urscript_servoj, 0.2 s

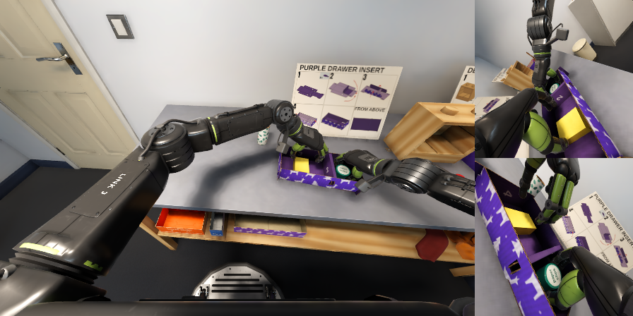R joints 61 89 -80 118 43 -31 35, 459 -398 25, 25 -13 -96, 93 29 21, 37, tips 13 18 124, 24 73 125, 6 67 126, -10 43 56, -22 42 51. L joints 84 -9 -86 57 104 -50 -48, 481 -247 79, 17 -17 -97, 22 97 -13, 64, tips 15 -7 124, 24 -86 125, 6 -86 125, -10 -41 63, -22 -39 57. Torso joints 311. Base. Head 0 48. Camera 101 -4 498, 67 0 -74, 0 -100 0
servoj([1.0590, 1.5600, -1.3880, 2.0537, 0.7575, -0.5498, 0.6036]) # right
rq_move(157) # right
set_thumb([0.013, 0.018, 0.124]) # right
set_index([0.024, 0.073, 0.125]) # right
set_middle([0.006, 0.067, 0.126]) # right
set_ring([-0.010, 0.043, 0.056]) # right
set_little([-0.022, 0.042, 0.051]) # right
servoj([1.4582, -0.1652, -1.4937, 0.9967, 1.8114, -0.8683, -0.8378]) # left
rq_move(84) # left
set_thumb([0.015, -0.007, 0.124]) # left
set_index([0.024, -0.086, 0.125]) # left
set_middle([0.006, -0.086, 0.125]) # left
set_ring([-0.010, -0.041, 0.063]) # left
set_little([-0.022, -0.039, 0.057]) # left
set_torso([0.311])
set_base([0.000, 0.000, 0.0000])
set_head([-0.0008, 0.8379])

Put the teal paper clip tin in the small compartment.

servoj([1.0513, 1.5535, -1.3949, 2.0472, 0.7350, -0.5423, 0.6203]) # right
rq_move(198) # right
set_thumb([0.015, 0.034, 0.122]) # right
set_index([0.022, 0.061, 0.123]) # right
set_middle([0.006, 0.064, 0.125]) # right
set_ring([-0.011, 0.043, 0.056]) # right
set_little([-0.021, 0.041, 0.051]) # right
servoj([1.4908, -0.0515, -1.5098, 1.1563, 1.8247, -0.7757, -0.7128]) # left
rq_move(85) # left
set_thumb([0.016, -0.007, 0.124]) # left
set_index([0.024, -0.087, 0.125]) # left
set_ring([-0.010, -0.041, 0.065]) # left
set_little([-0.022, -0.039, 0.058]) # left
set_base([0.000, 0.000, -0.0001])
